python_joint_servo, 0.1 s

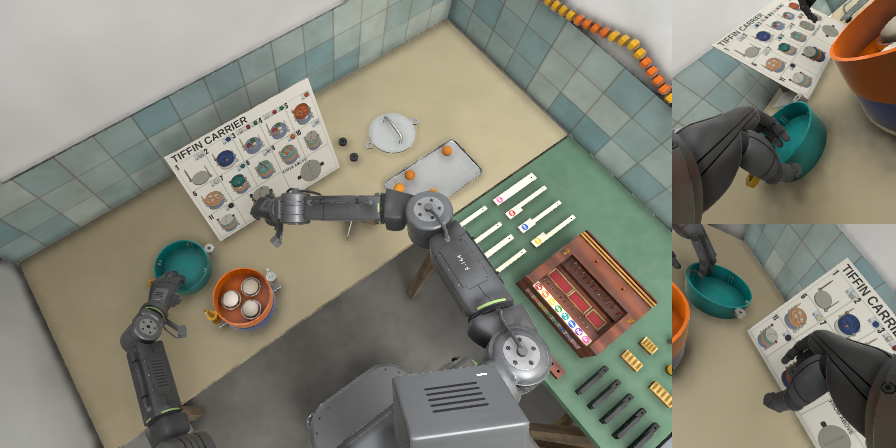R joints 78 18 -95 67 62 -45 36, 654 -27 932, 0 0 -100, 91 42 0, 30, tips 13 10 105, 13 69 106, 5 37 63, -8 34 55, -17 33 50. L joints 42 34 -41 56 88 -40 -51, 654 255 852, 20 -17 -97, -76 60 -26, 32, tips 12 -17 104, 18 -62 105, 3 -62 105, -10 -62 102, -23 -63 92. Torso joints 781. Base. Camera 185 76 2026, 31 -21 -93, -57 -82 0
right.servo_j([1.362, 0.322, -1.655, 1.174, 1.073, -0.791, 0.630])
right.gripper.move(0.030)
right.move_thumb(0.013, 0.010, 0.105)
right.move_index(0.013, 0.069, 0.106)
right.move_middle(0.005, 0.037, 0.063)
right.move_ring(-0.008, 0.034, 0.055)
right.move_little(-0.017, 0.033, 0.050)
left.servo_j([0.739, 0.598, -0.712, 0.976, 1.544, -0.707, -0.894])
left.gripper.move(0.032)
left.move_thumb(0.012, -0.017, 0.104)
left.move_index(0.018, -0.062, 0.105)
left.move_middle(0.003, -0.062, 0.105)
left.move_ring(-0.010, -0.062, 0.102)
left.move_little(-0.023, -0.063, 0.092)
torso.move(0.781)
base.move(0.000, 0.000, 0.000)

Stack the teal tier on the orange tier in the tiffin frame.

right.move_index(0.013, 0.069, 0.105)
right.move_middle(0.005, 0.037, 0.062)
left.servo_j([0.727, 0.555, -0.693, 0.895, 1.572, -0.690, -0.990])
left.move_thumb(0.013, -0.017, 0.104)
